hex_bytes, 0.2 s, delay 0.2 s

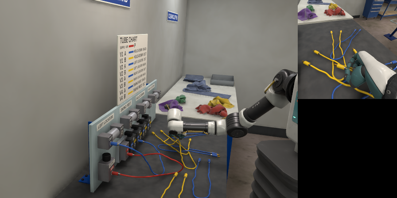R 163 623 1437, -35 87 36, 85 14 51, 0, tips 17 42 107, 18 58 108, 7 45 62, -10 43 55, -22 42 51. Base. Camera 1510, 1 26 96, 100 -3 0

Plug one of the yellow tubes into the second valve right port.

81D66980D9C57B6651FF38008197F38007E67F3800800800800800800800800800800800800
